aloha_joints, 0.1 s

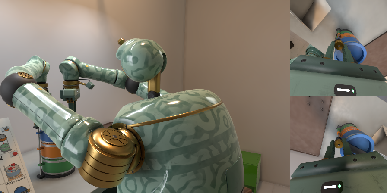R joints 124 19 -88 72 -122 131 154, 578 -105 225, -2 0 -100, -56 83 1, 24. L joints 129 6 -99 57 -108 121 42, 600 45 225, 0 1 -100, 54 -84 0, 26. Torso joints 201. Base. Camera -214 641 462, 50 -86 -14, -86 -50 1
[2.256, 0.105, -1.736, 0.995, -1.882, 2.114, 0.729, 0.24, 2.166, 0.334, -1.534, 1.258, -2.130, 2.288, 2.681, 0.22, 0.201, 0.000, 0.000, 0.000]

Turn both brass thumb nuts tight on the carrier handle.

[2.258, 0.103, -1.743, 0.994, -1.873, 2.108, 0.637, 0.15, 2.161, 0.334, -1.527, 1.256, -2.151, 2.293, 2.769, 0.15, 0.201, 0.000, 0.000, 0.000]
